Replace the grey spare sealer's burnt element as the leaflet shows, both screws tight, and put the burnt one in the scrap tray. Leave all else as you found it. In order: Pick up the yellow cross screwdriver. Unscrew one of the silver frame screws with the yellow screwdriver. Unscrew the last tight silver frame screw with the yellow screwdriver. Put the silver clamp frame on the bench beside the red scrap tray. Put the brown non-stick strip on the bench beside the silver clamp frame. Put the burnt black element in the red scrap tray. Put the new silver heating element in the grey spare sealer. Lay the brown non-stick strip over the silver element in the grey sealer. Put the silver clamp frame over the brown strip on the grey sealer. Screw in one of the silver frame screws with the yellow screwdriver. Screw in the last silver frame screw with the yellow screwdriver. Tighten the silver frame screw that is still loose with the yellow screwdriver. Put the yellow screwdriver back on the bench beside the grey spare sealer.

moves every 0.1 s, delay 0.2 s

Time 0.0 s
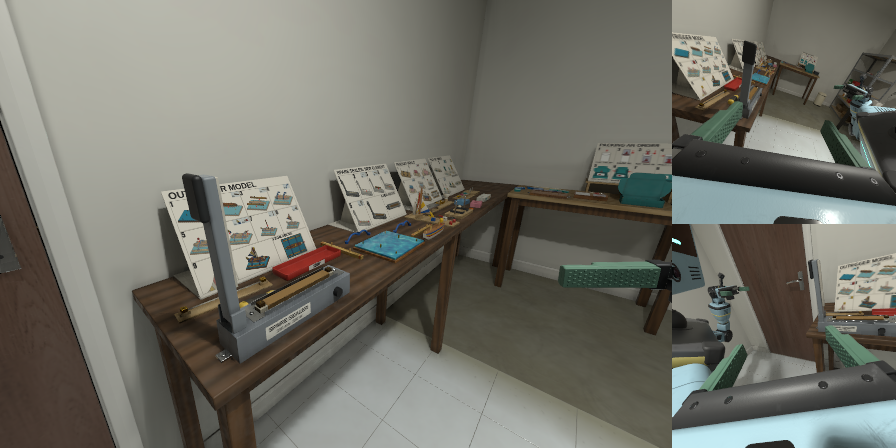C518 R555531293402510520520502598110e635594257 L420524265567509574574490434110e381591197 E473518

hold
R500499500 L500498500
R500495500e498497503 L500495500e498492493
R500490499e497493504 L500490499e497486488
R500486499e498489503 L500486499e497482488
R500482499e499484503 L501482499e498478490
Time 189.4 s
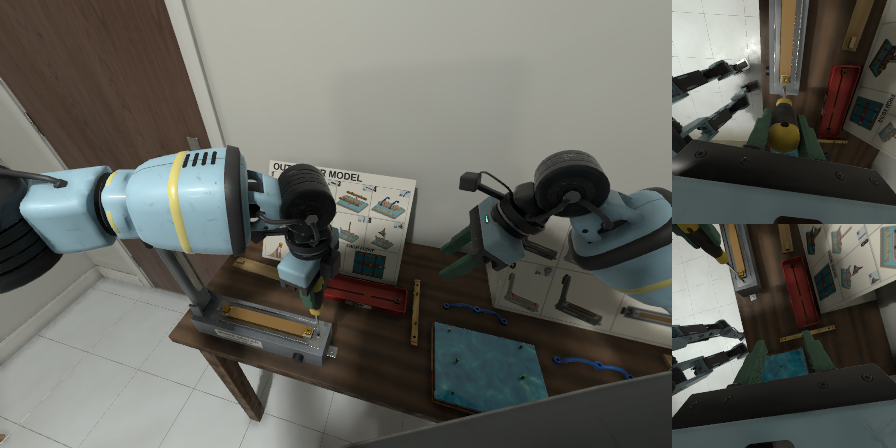C541 R553594331456588515532500595050e629580277 L493605322500600501545499589033e421540296 E490541

L498504499500554500500e499502500
L498503499500556500500e499501500
L498503499500556500500
L498503499500556500500
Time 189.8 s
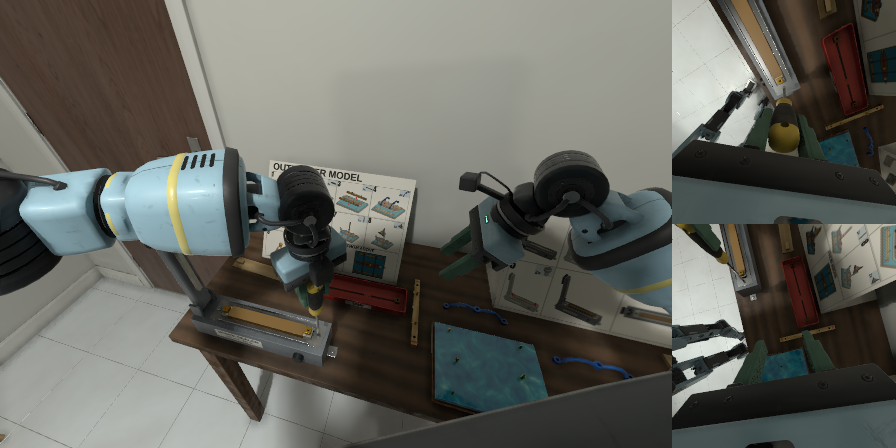C541 R553594331456588515532500595050e629580277 L493606321500600501593500537033e420540296 E490541

L498503500500557500500
L498503500500556500500
L498503500500556500500
L498503501500556500500
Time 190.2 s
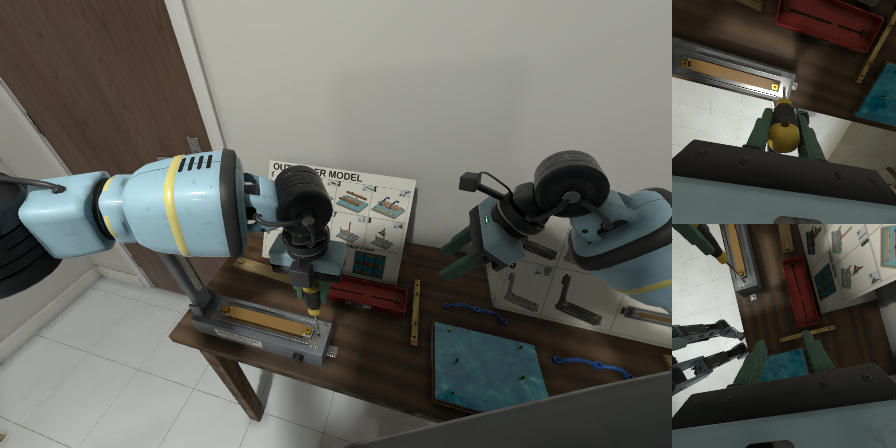C541 R553594331456588515532500595050e629580277 L492606321500600500590500456033e419542296 E490541

L498503501500557500500
L498503501500556500500e500500500
L499503501500556500500
L499503501500556500500
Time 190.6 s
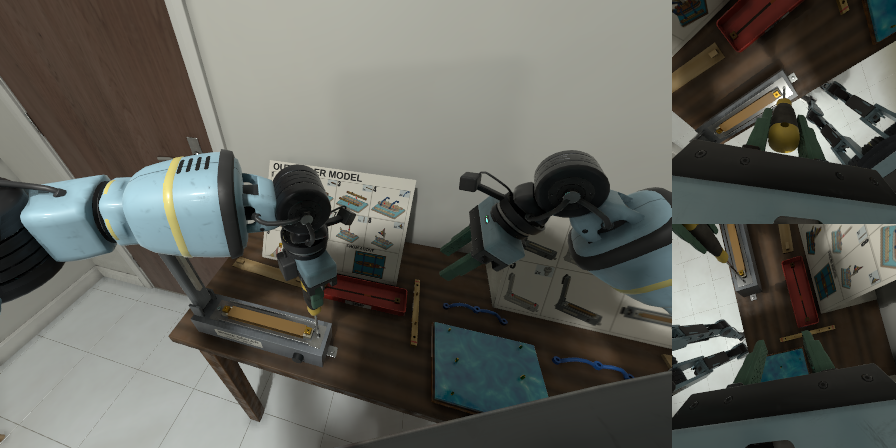C541 R553594331456588515532500595050e629580277 L492606322501600500528500404033e419543296 E490541

L500503501501556500500
L500503501501556500500
L500503501500556500500
L500503501500556500500
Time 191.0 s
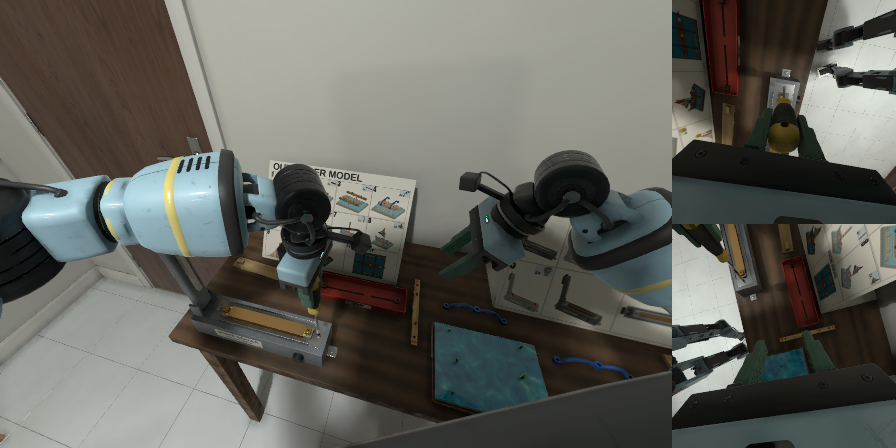C541 R553594331456588515532500595050e629580277 L492606322501600500447501415033e419544296 E490541

L501503501501557500500
L501503500501557500500
L501503500501556500500e502499500
L501503500501556500500
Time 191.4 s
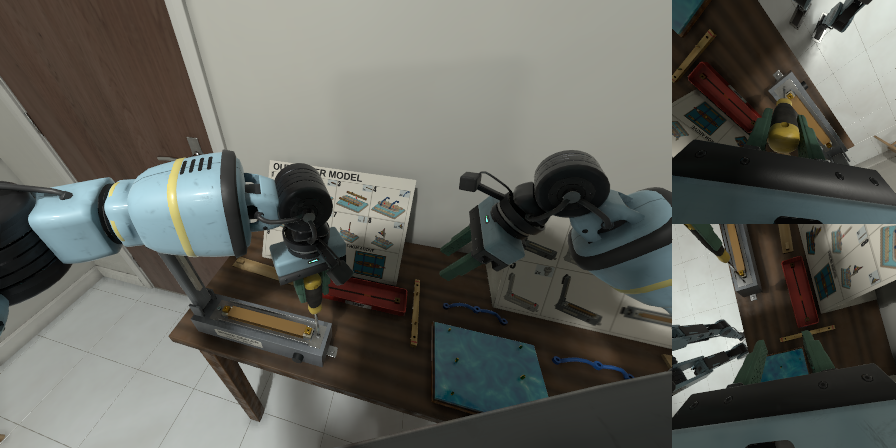C541 R553594331456588515532500595050e629580277 L493606323500600500402500482033e420545296 E490541

L501503500500556500500
L501503499500553500500
L500503499501534500500
L500503499500512500500
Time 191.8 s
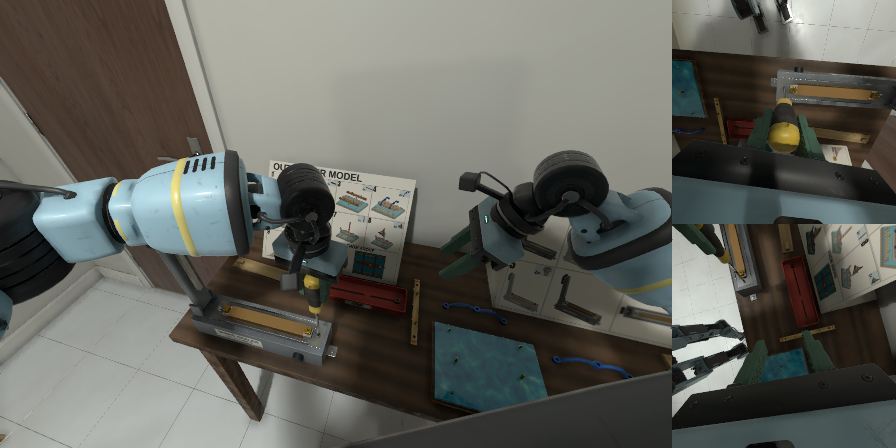C541 R553594331456588515532500595050e629580277 L493606323500600500419500559033e421545296 E490541

hold
hold
L500489500
L499476501500499500500
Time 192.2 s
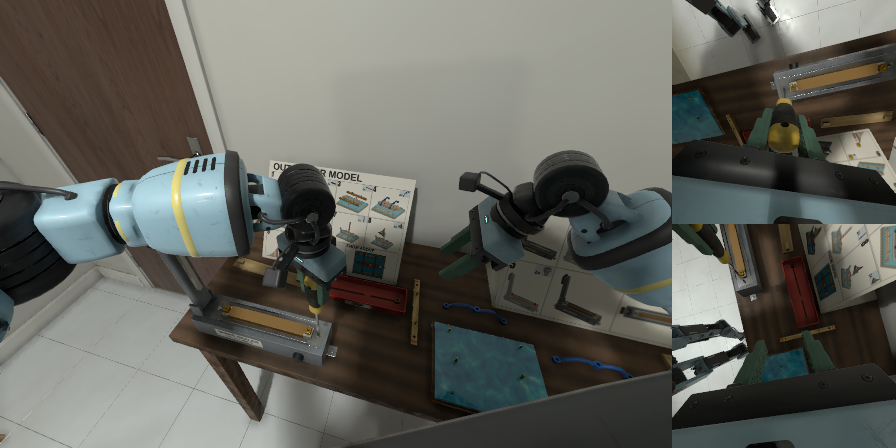C541 R553594331456588515532500595050e629580277 L493606323500600500426500567033e421545296 E490541

L495471502500494500500
L490478502500485500500
L487486504501469501500
L486493504501455501500
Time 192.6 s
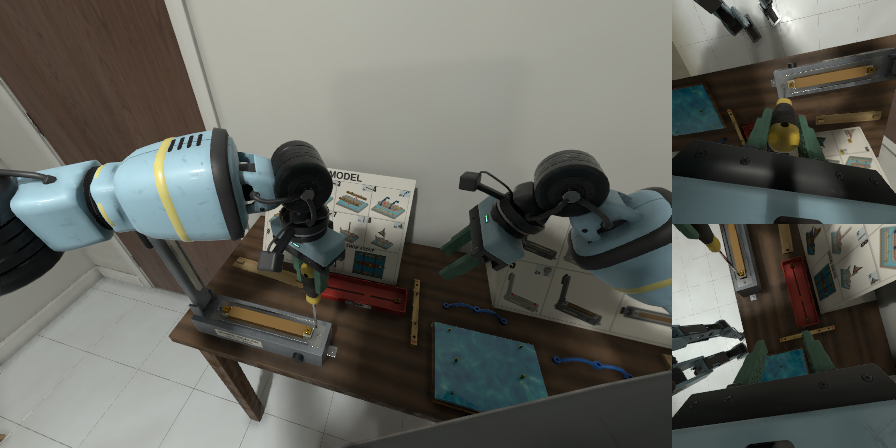C541 R553594331456588516532499595050e629580277 L491596323500600500419500558033e418540295 E490541

L486497504501449501500e491491497
L485498504501448501500
L483499504501448501500
L482499505501447501500
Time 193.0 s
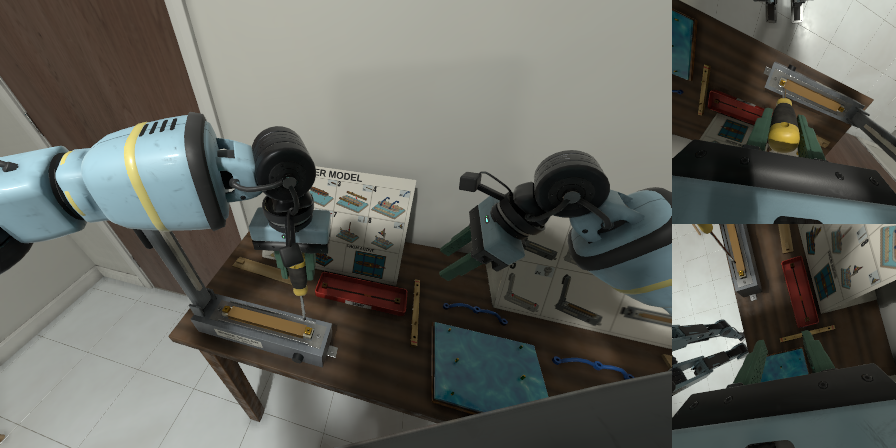C541 R553594331456588515532500595050e629580276 L485594325498600502401498490033e414536294 E490541

L481500505501447501500
L482500504501447501500
L483500504502448501500
L483500504503448501500e491493494
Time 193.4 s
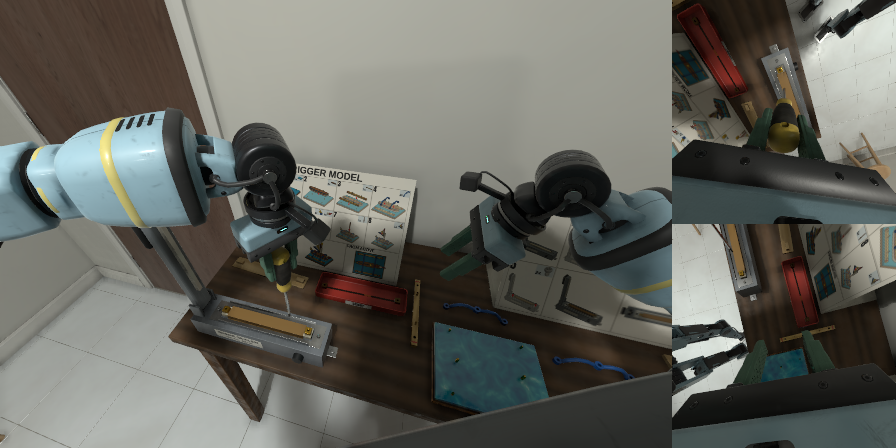C541 R553594331456588515532500595050e629580276 L477593327495600502438499421033e410534292 E490541

L483500504504448500500e490492494
L484499504504447500500e490494494
L483502503503448500500e491497495
L483499504504447500500
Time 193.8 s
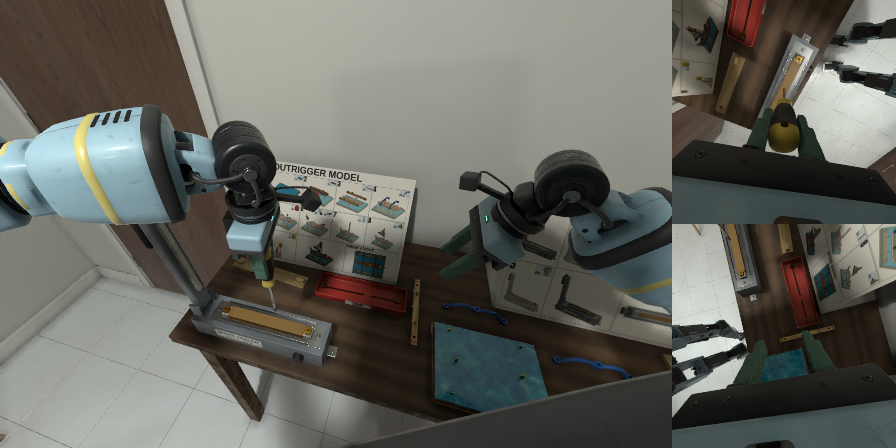C541 R553594331456588515532500595050e629580277 L469594329493600503523505403033e406532290 E490541

L484500503504447500500
L484500503504448501500
L484500503504447501500
L483500504504448500500
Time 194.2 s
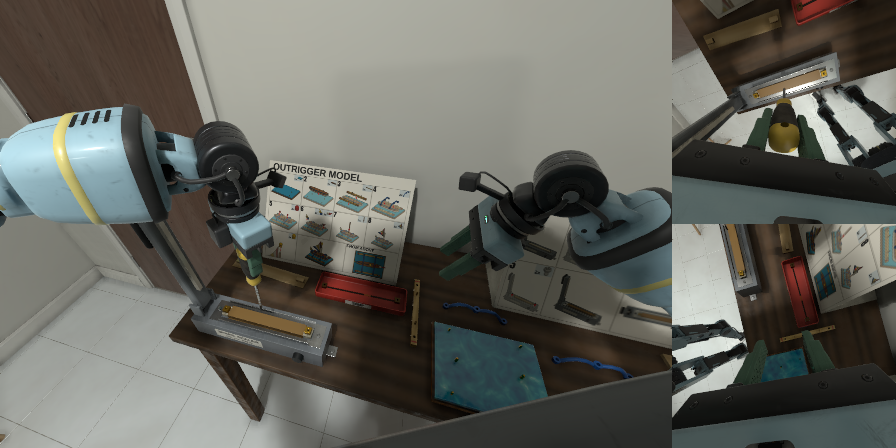C541 R553594331456588515532500595050e629580277 L462594331491599504580510440033e402531288 E490541

L483500505505448500500e493494495
L484500505507448500500
L485500505507448500500
L485500505507448499500
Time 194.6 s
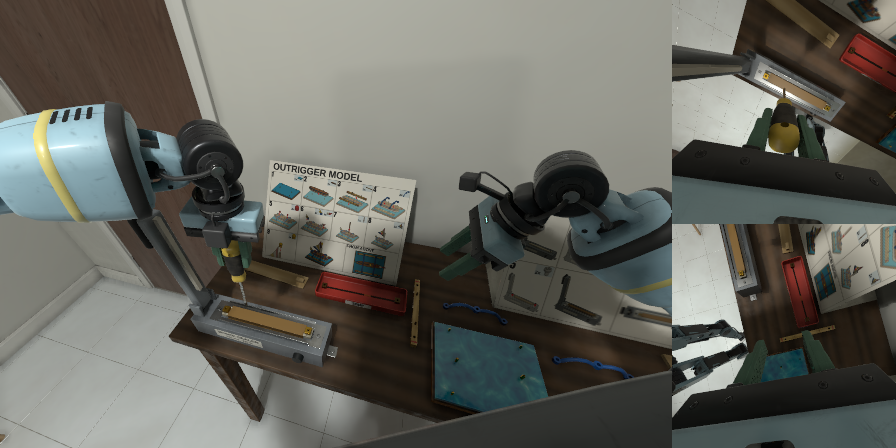C541 R553594331456588515532500595050e629580277 L455594333488599504598511516033e399529285 E490541

L484500506507448499500
L484501506507447499500
L486502505507447499500e497495497
L487503504507449500500
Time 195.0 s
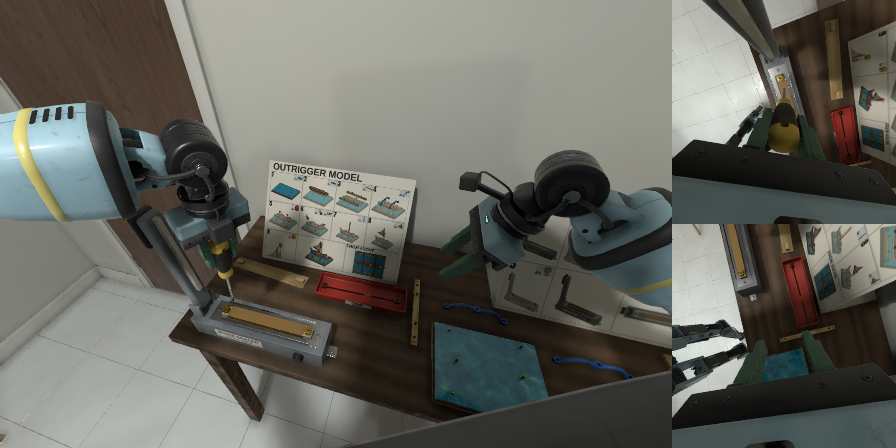C541 R553594331456588515532500595050e629580277 L448594335486599506558503582033e396528284 E490541

L488505504506455500500
L488509504504464499500
L489516503502480499500
L491520502501493500500
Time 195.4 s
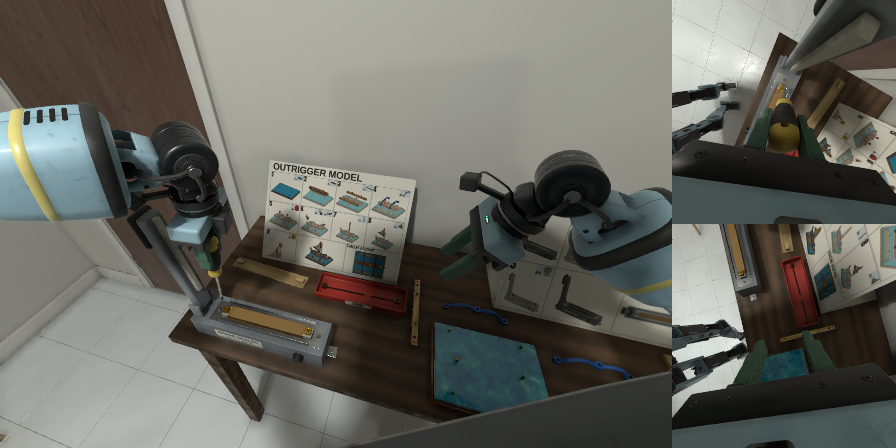C541 R553594331456588515532500595050e629580277 L443596337484599505494494600033e395528283 E490541

L495514501
hold
hold
hold
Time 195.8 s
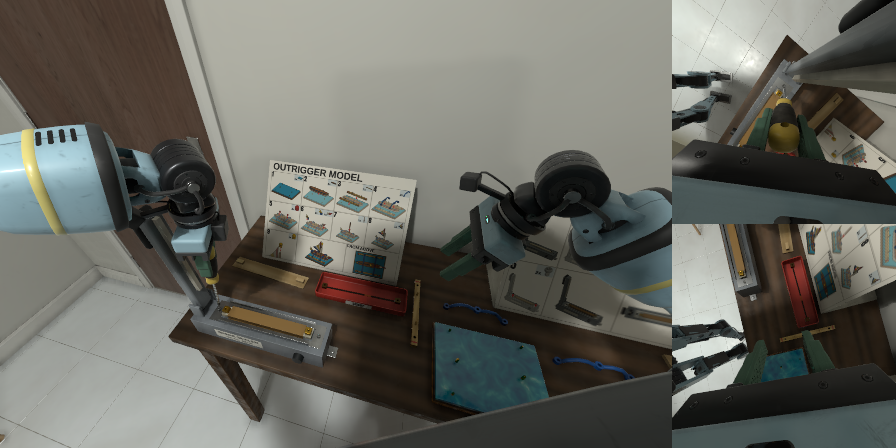C541 R553594331456588515532500595050e629580276 L440602338484599505488493599033e394531283 E490541

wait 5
L499503500
L498507500
L497511500
L497511500500504500500
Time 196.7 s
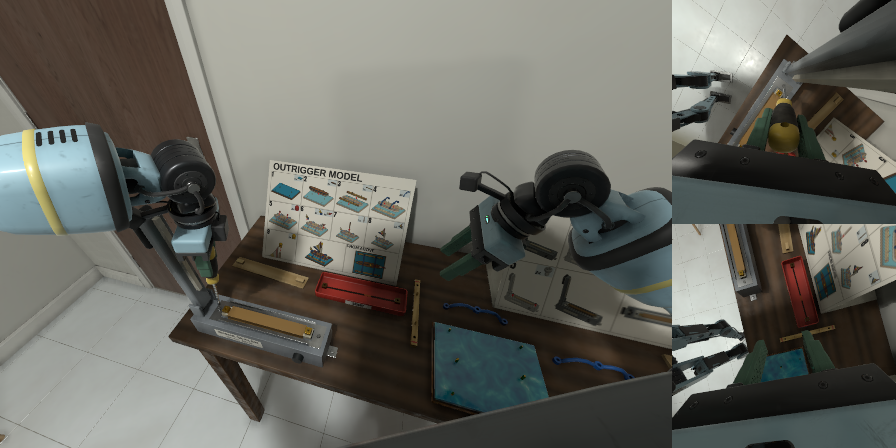C541 R553594331456588515532500595050e629580277 L440603338484599505488493599033e394532283 E490541

L498506499497523501500
L499505499493544502500e500501500
L499505499491554502500e500501500
L498504499491557502500e499502499
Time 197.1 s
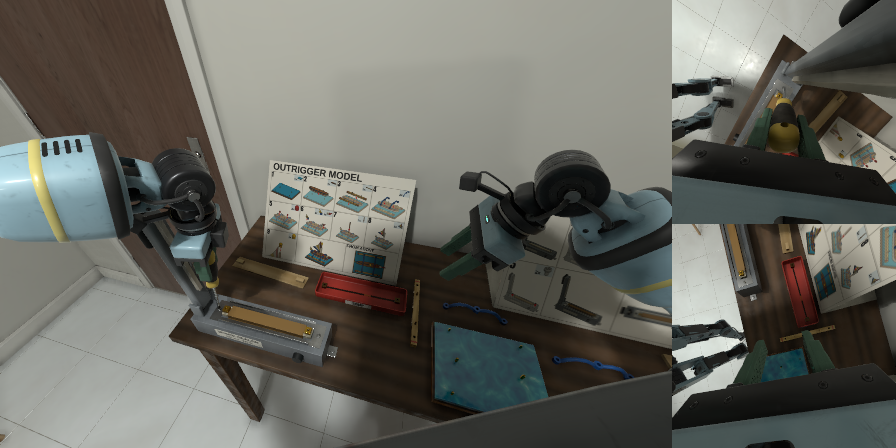C541 R553594331456588515532500595050e629580277 L439605338484599505512497599033e394533283 E490541

L498504499491557502500e498503499
L498504499492557502500e497503499
L498504499492557503500e497503499
L497504500491557502500e498502499
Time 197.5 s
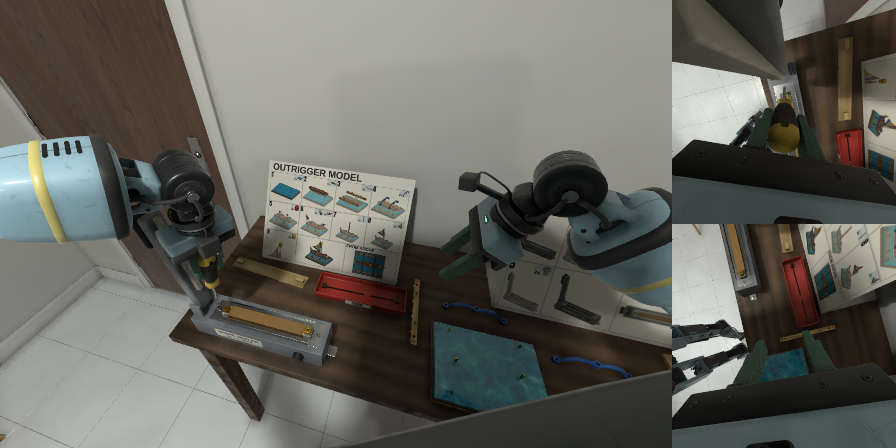C541 R553595331456588515532500595050e628581277 L439606338484599505582511557033e393533283 E490541

L497504500491557502500
L497504500491557502500
L497504501492556503500
L497504501491557503500
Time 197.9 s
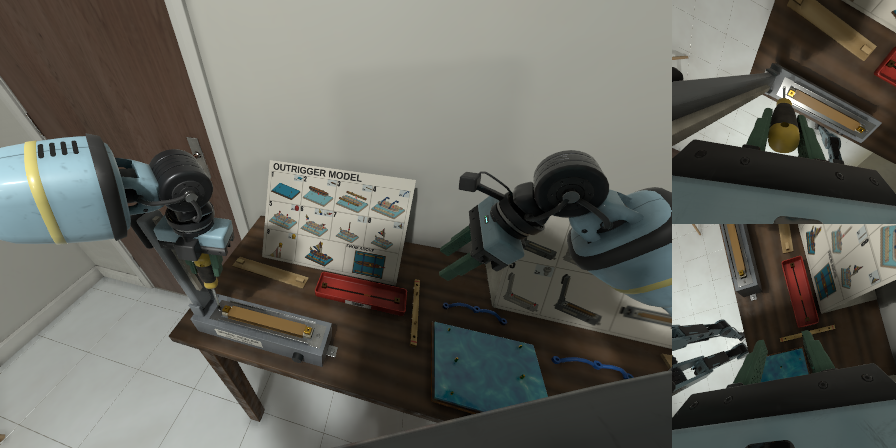C541 R553594331456588515532500595050e629580277 L438605337484599505595517474033e392533283 E490541

L497504502491556502500e500501500
L497504502491557502500
L498504502492557503500
L499504502492557503500
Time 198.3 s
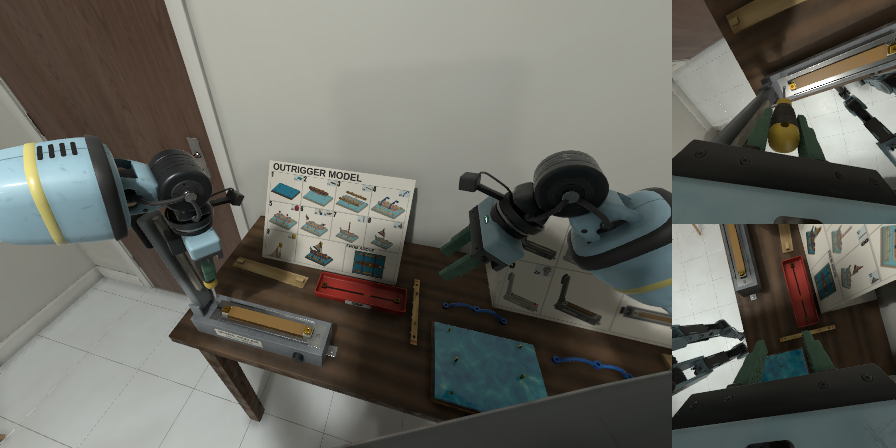C541 R553594331456588515532500595050e628580277 L438605338484599504543511410033e392534283 E490541

L499504502492557503500
L499504502492557502500e501500501
L499504502491557502500e501499501
L500504502492557503500e501501501
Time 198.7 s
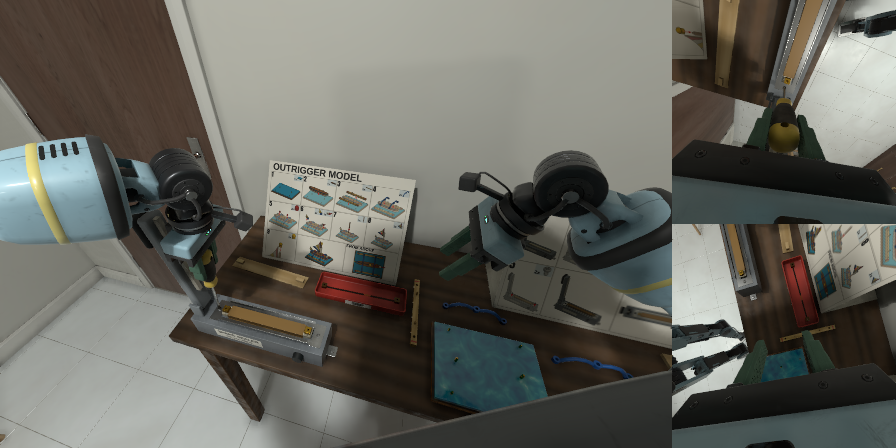C541 R553594331456588515532500595050e628580277 L438605338484599505460498408033e393534283 E490541

L501504501492557503500e501502501
L500504501492557502500e500502501
L500504501491557502500
L501504500492553502500
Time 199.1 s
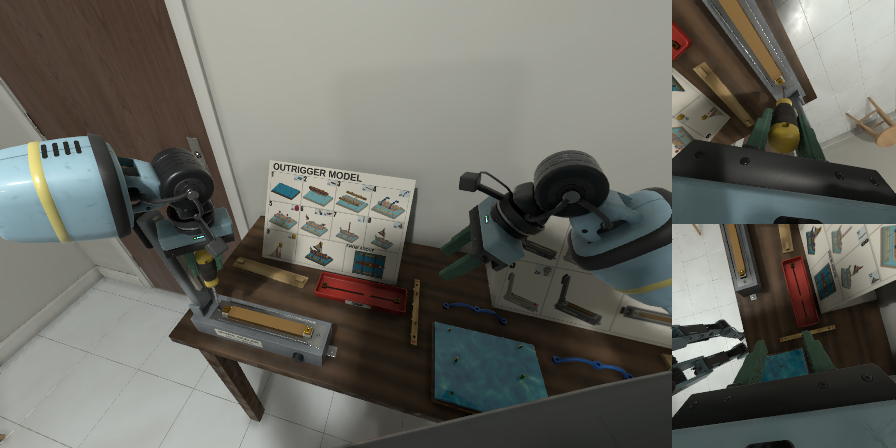C541 R553594331456588515532500595050e628580277 L438605339484599504405486471033e393534283 E490541

L500504500496533502500
L499504500499512501500
hold
L499504501500501500500
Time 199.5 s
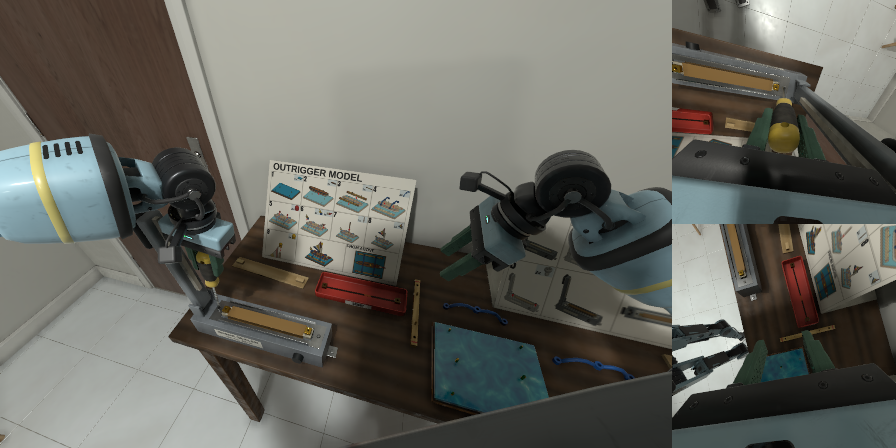C541 R553594331456588515532499595050e629580277 L439605338484599505407483531033e393535283 E490541

hold
hold
L500499500501497500500
L500495500502491500500
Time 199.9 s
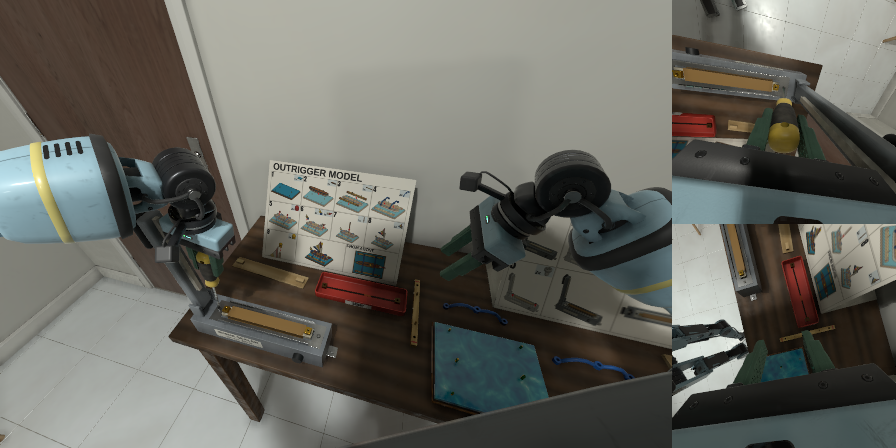C541 R553594331456588515532500595050e629580277 L439605339484599504407483532033e393535283 E490541

L500495500504473499500
L499498500507456498500
L498501500508448498500e500497499
L498501500508447498500
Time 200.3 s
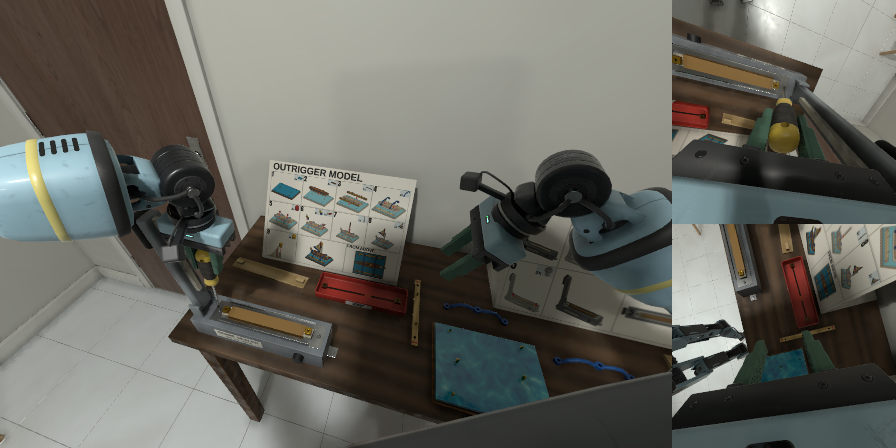C541 R553594331456588516532499595050e629580276 L439604338484599505401484503033e393534283 E490541

L499500499508446497500
L499500499508446497500
L499500499508447498500
L499500498508446498500e500497499
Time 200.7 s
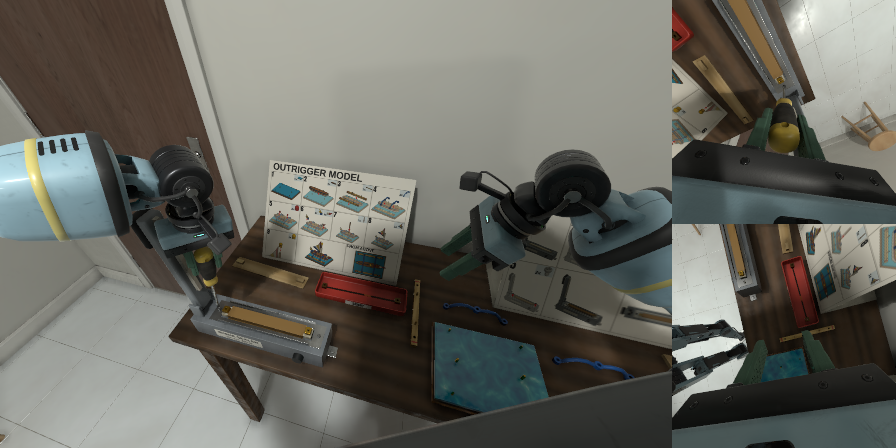C541 R553594331456588515532500595050e629580277 L438604338484599505430492430033e393534282 E490541

L499500498508446498500
L500499499509446498500
L500501498508446498500
L501501498508447498500e500497500
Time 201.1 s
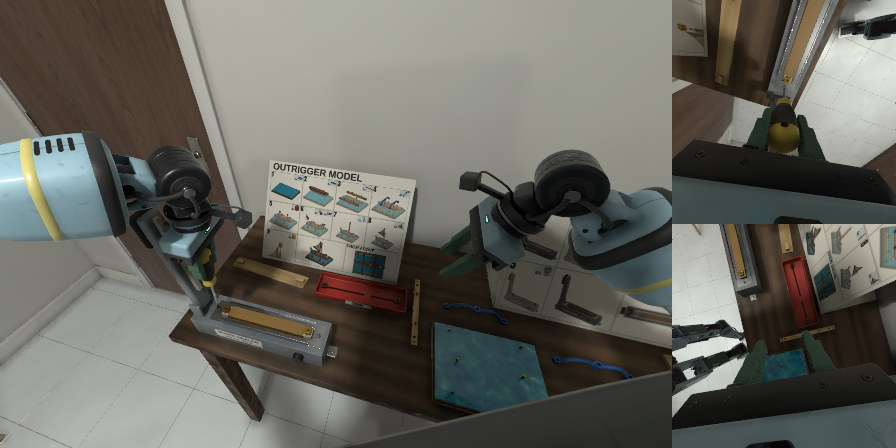C541 R553594331456588516532499595050e629580277 L438604338484599505503505400033e392533282 E490541

L501501498508446498500
L501500499508446498500
L501499499509446498500
L502500499509446498500
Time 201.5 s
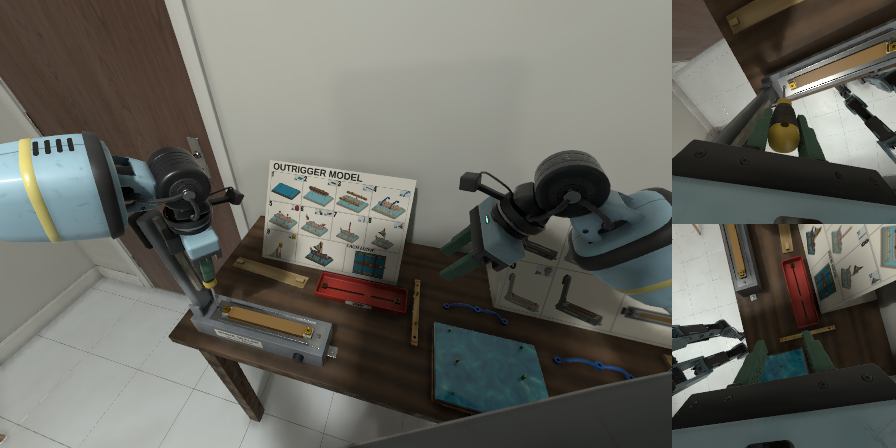C541 R553594331456588515532500595050e629580276 L438604337484599504574515435033e392532282 E490541

L502501499508447498500e502497501
L502501500508447498500
L501500501508446498500
L502500501508446497500
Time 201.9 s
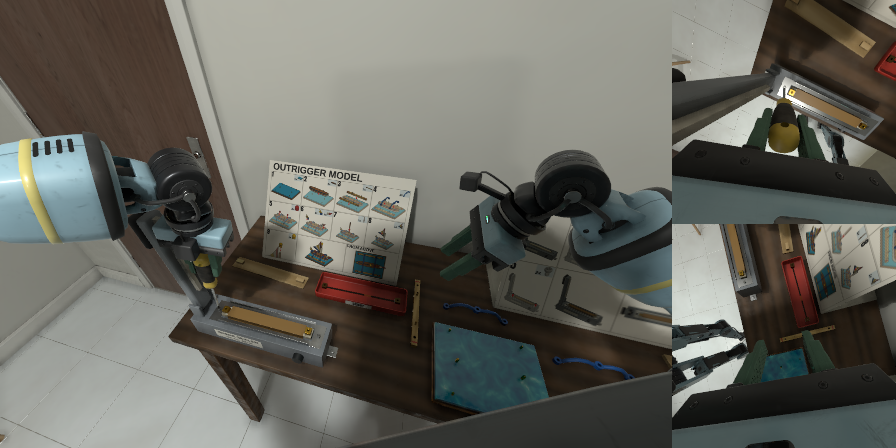C541 R553594331456588515532500595050e629580276 L439605336484599505598516512033e393532282 E490541

L502500501508445497500e503497501
L501500501508446498500
L501499501508446498500
L501502501507451498500
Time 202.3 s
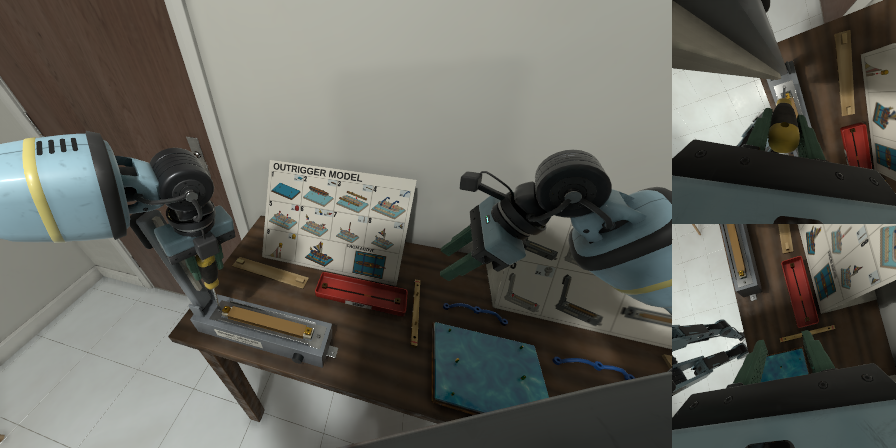C541 R553594331456588516532499595050e629580277 L440604337484599505558505581033e394531283 E490541

L500503501505469499500
L499505500501493500500
L499504499497521501500
L499504499493543502500
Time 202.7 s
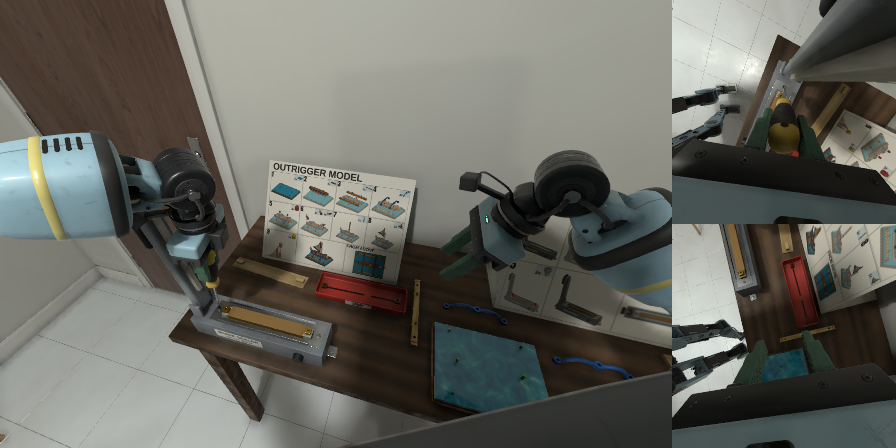C541 R553594331456588515532500595050e629580277 L440605338484599505505496600033e394531283 E490541

L499503499491553502500e499501499
L498503499491556502500
L498503498491556502500
L498503499491556502500
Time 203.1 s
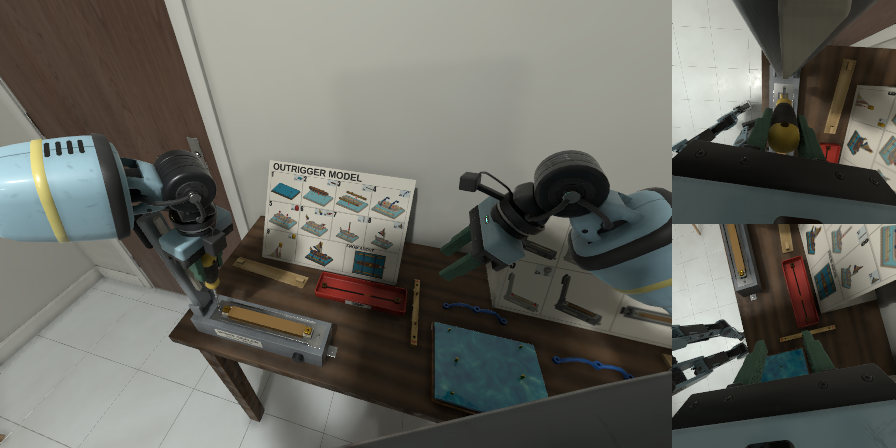C541 R553594331456588515532500595050e629580277 L439606337484599505562507578033e394532283 E490541

L497502499491556502500e498501499
L497502499491555502500
L497502500491555502500
L497502500491555502500
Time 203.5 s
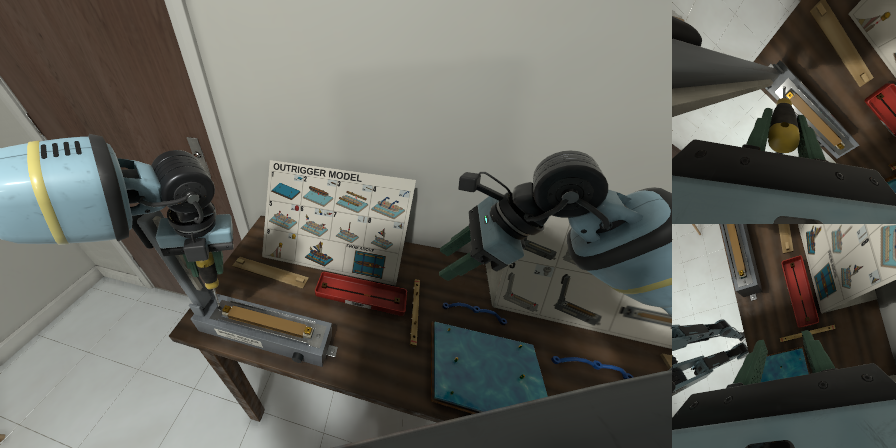C541 R553594331456588515532500595050e629580277 L439606337484599505599516495033e393533283 E490541

L497502501491555502500e499500500
L498502501492556503500
L498502501492555503500
L498502502492555503500
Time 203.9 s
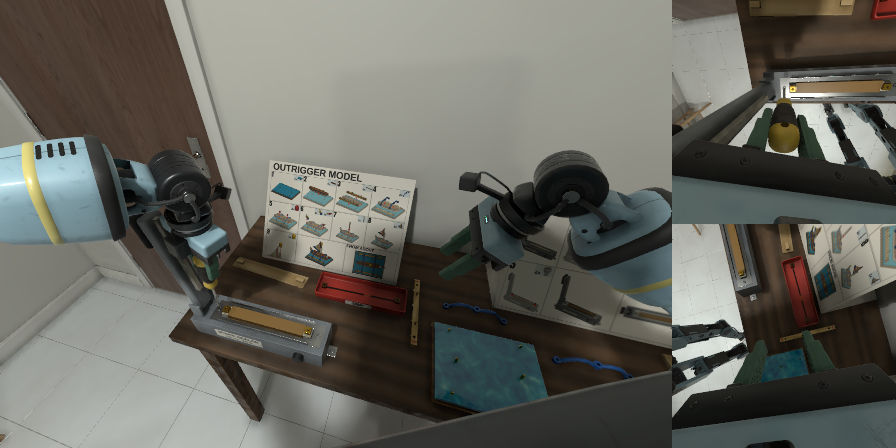C541 R553594331456588515532500595050e629580277 L438605337484599505570514430033e392533282 E490541

L498502502491555503500
L499502502492556503500e501500501
L499503502492555502500
L499503502492555502500
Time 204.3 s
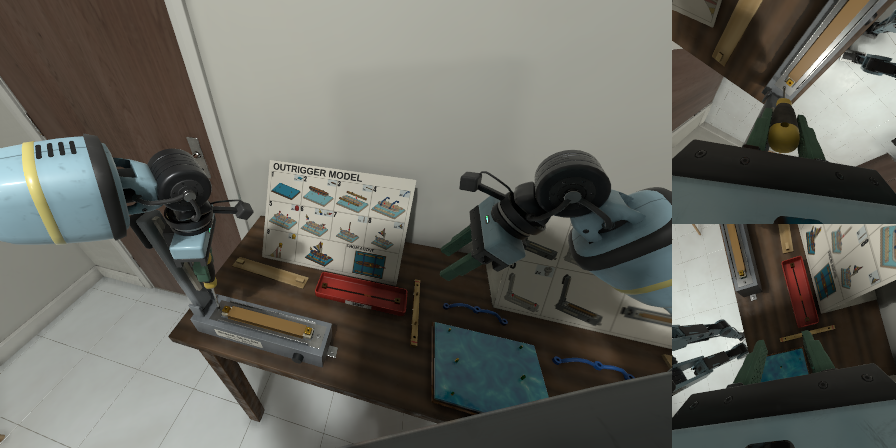C541 R553594331456588515532500595050e629580277 L438605338484599505495504400033e393534282 E490541

L500503502492556503500
L500503502492555503500e502500501
L500503501492555502500
L500503501492556502500
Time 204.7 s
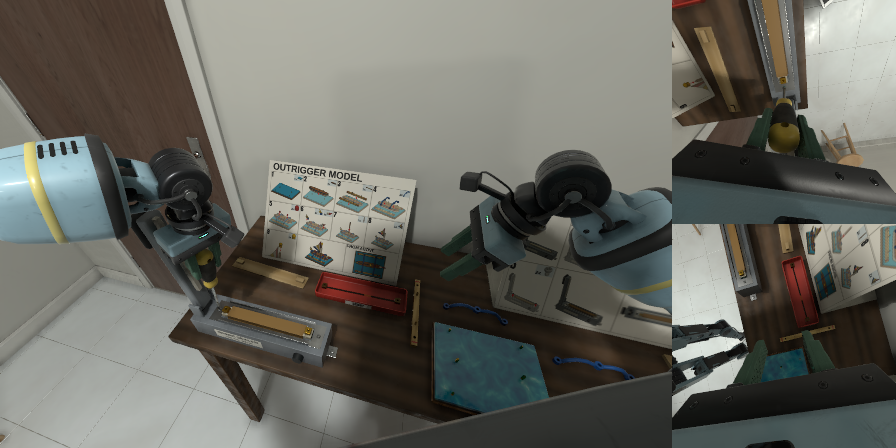C541 R553594331456588515532500595050e629580277 L438605338484599505424490436033e393534283 E490541

L501503501492556502500
L501503501492551502500e502500501
L501503500495533502500
hold
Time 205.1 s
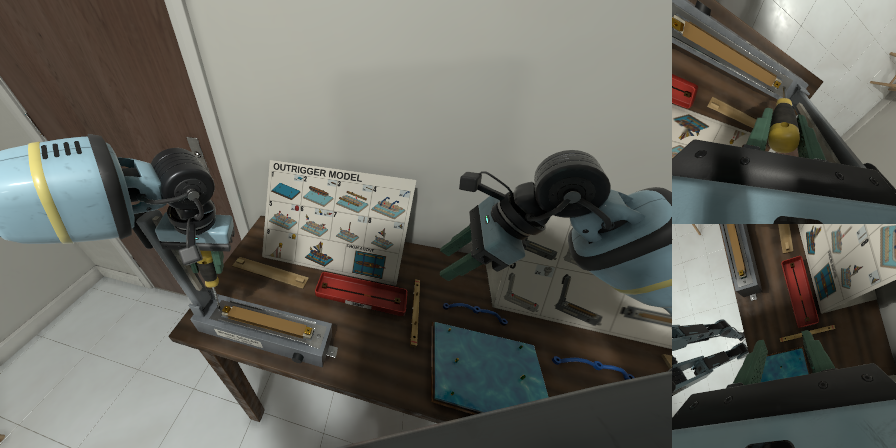C541 R553594331456588515532500595050e629580277 L439605339484599504402484513033e394534283 E490541

L499503500500503500500
hold
hold
L500499500501497500500
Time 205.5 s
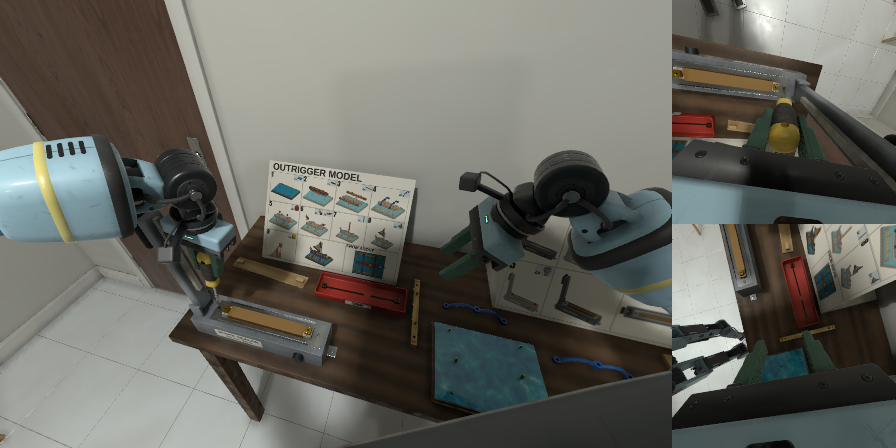C541 R553594331456588515532500595050e629580277 L439606339484599504407483532033e394534284 E490541

L500495500502491500500
L500495501504474499500
L499498501507456498500
L498501500508448498500
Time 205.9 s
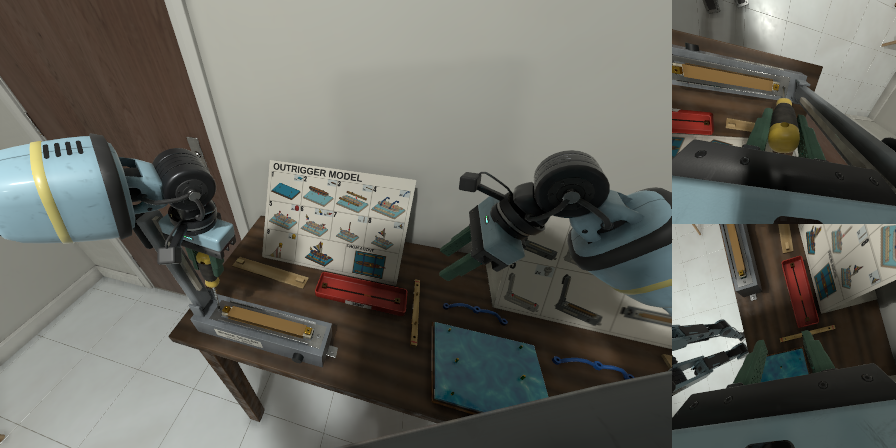C541 R553594331456588515532500595050e629580276 L439604338484599505404483521033e394534283 E490541

L498500499508447497500e499497499
L499500499508446497500
L499500499508446498500
L498500498508447498500
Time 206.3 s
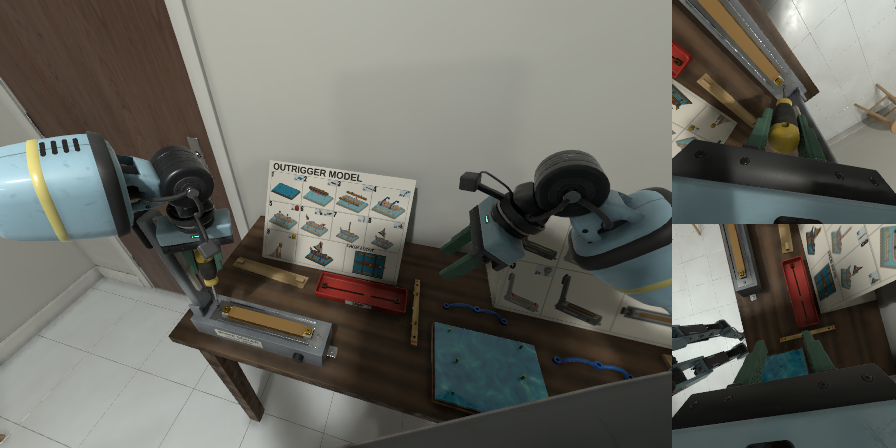C541 R553594331456588515532500595050e629580277 L438604338484599505417489445033e393533283 E490541

L499500498508447498500
L500500499508446498500e500497499
L500500499508446498500
L500500498509446498500
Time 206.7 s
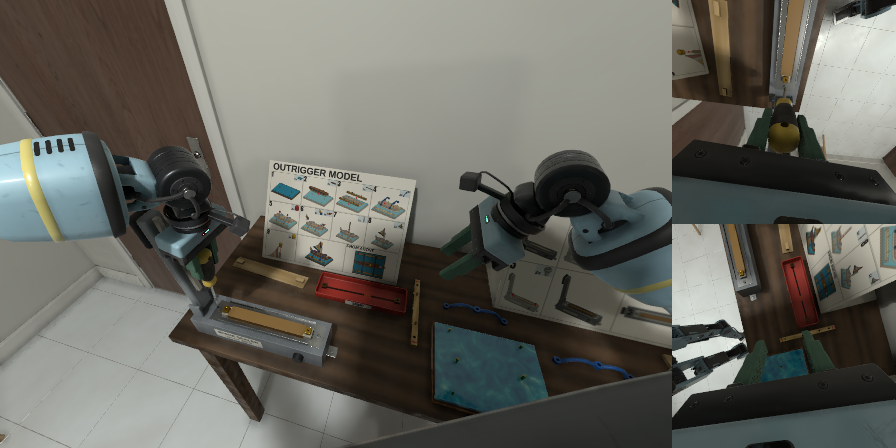C541 R553594331456588515532499595050e629580277 L438604338484599504482501402033e393533282 E490541

L500501497508447498500
L501500498508446498500e500497500
L501500499508446498500
L502500499508446498500
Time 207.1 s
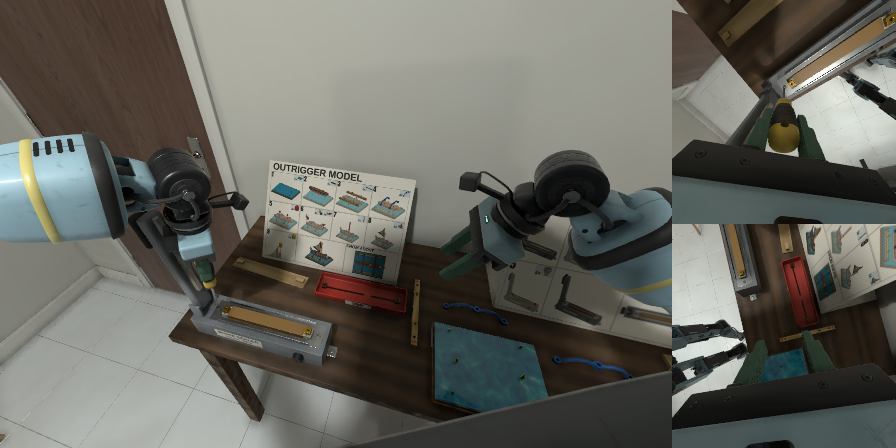C541 R553594331456588515532500595050e629580277 L438605337484599504560513421033e393532282 E490541

L502499500509446498500
L502500500509446498500e502497500
L502501500508446498500
L502500500508446498500
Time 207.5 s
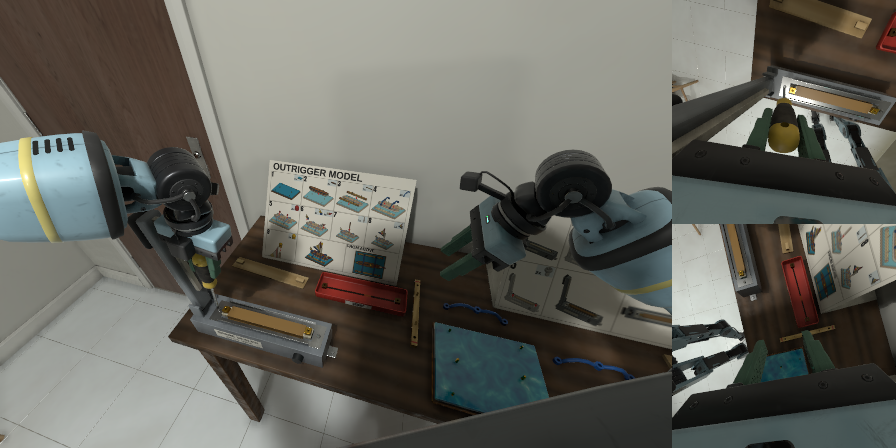C541 R553594331456588515532500595050e629580276 L439604337484599505598517491033e393531282 E490541

L502501500508446498500
L501500501508447498500e502496501
L501500501508447498500
L501500501509446498500
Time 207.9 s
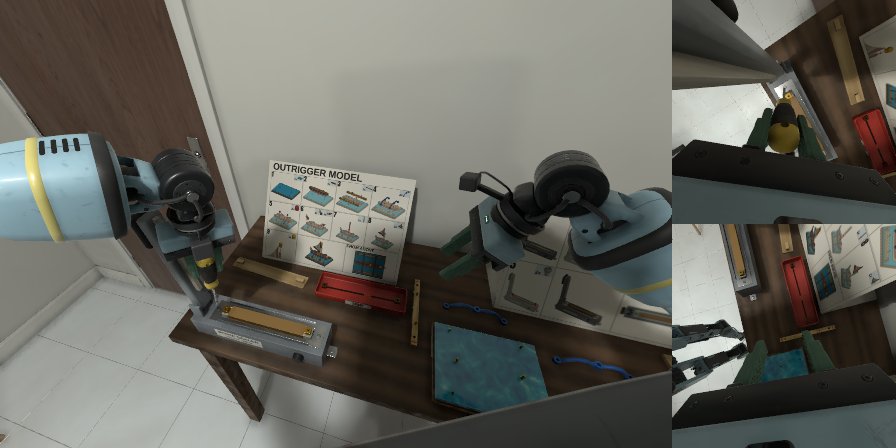C541 R553594331456588515532500595050e629580277 L439605337483599505574509567033e394531283 E490541

L501500502508449498500
L500503501505469498500
L499505500501493499500
L499504499497521501500
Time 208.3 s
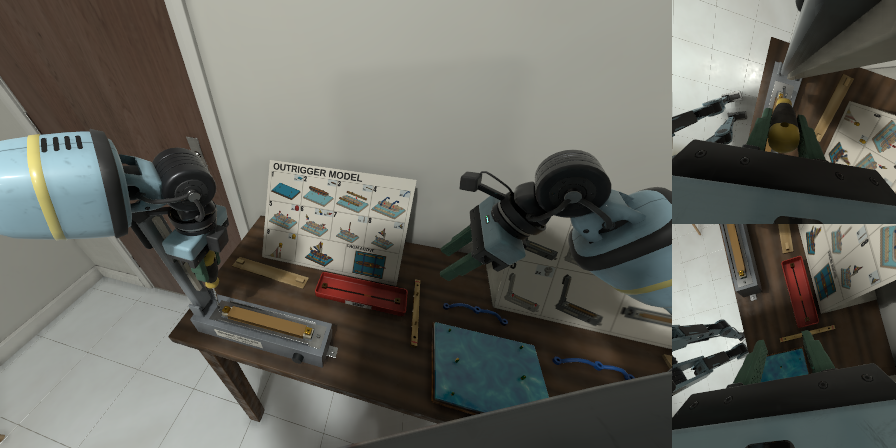C541 R553594331456588515532500595050e629580277 L440605337484599505508497600033e394531283 E490541

L499504499493543502500e500501500
L499504499491553502500e499501499
L498503499491555502500e498502499
L498503498491556502500
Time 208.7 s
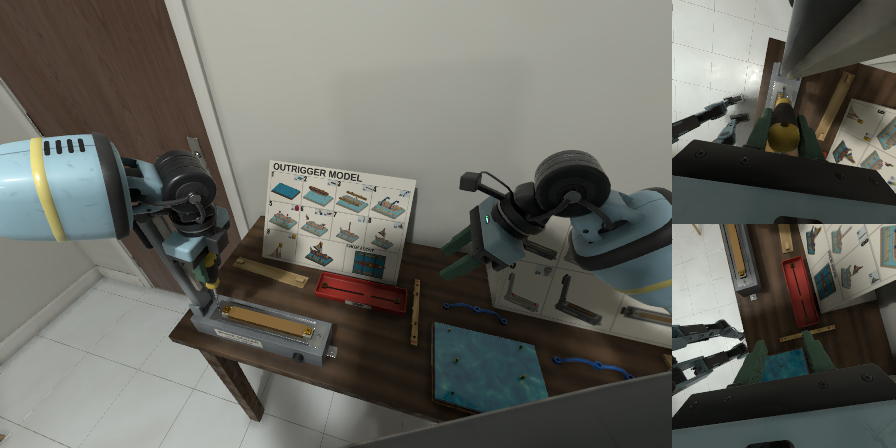C541 R553594331456588515532500595050e629580277 L439606337483598505545503589033e394531283 E490541

L497503498492555502500
L497502499491555502500
L497502500491555502500e499501499
L497502500491555502500
